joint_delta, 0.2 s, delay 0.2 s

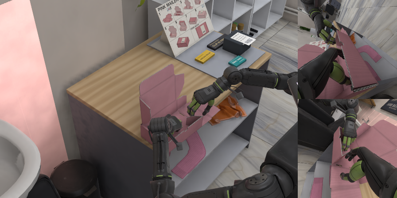R joints 66 44 -62 101 89 -52 -22, 509 -69 47, 17 23 -96, 34 90 28, 53, tips 15 13 124, 24 82 126, 7 80 125, -10 40 66, -21 39 60. L joints 54 33 -43 96 77 -72 -55, 535 92 16, 40 -7 -92, 4 100 -6, 78, tips 8 -3 124, 22 -95 125, 6 -96 125, -9 -41 65, -21 -39 59. Torso joints 251. Base. Camera -188 911 1175, 54 -53 -66, -71 -71 -1

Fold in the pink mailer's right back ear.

R457556546445566527477499t500500500i500499499m500500500r500500500l501500499 L490498494487497503492504t507504500i502499500m500500500r500500500l500500500 B500500500
